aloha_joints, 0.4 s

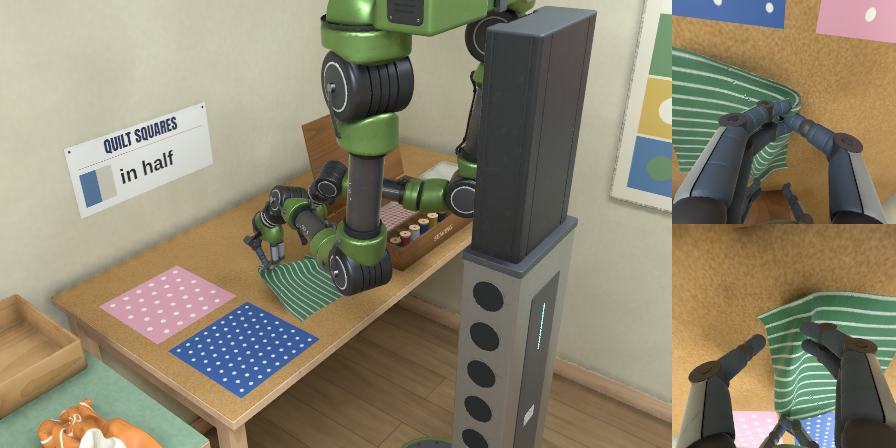R joints -21 0 95 -18 -55 -154, 520 -85 59, 6 0 -100, -100 0 -6, 38, tips 0 -29 145, 12 25 146, -12 27 147. L joints -22 0 96 -20 -53 -152, 529 76 66, 10 0 -99, 99 -1 10, 0, tips 0 9 141, 12 -1 144, -12 5 142. Torso joints 739. Base. Camera -564 1049 965, 58 -66 -48, -76 -64 -4
[-0.391, 0.000, 1.668, -0.347, -0.932, -2.658, 0.00, 0.000, 0.009, 0.141, 0.012, -0.001, 0.144, -0.012, 0.005, 0.142, -0.367, -0.006, 1.664, -0.309, -0.957, -2.687, 0.30, 0.000, -0.029, 0.145, 0.012, 0.025, 0.146, -0.012, 0.027, 0.147, 0.739, 0.000, 0.000, 0.000]

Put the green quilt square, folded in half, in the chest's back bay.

[-0.391, 0.000, 1.668, -0.347, -0.932, -2.657, 0.00, 0.000, -0.010, 0.130, 0.012, 0.017, 0.133, -0.012, 0.016, 0.135, -0.371, 0.017, 1.600, -0.294, -0.956, -2.680, 0.29, 0.000, -0.028, 0.145, 0.012, 0.025, 0.146, -0.012, 0.026, 0.147, 0.739, 0.000, 0.000, 0.000]
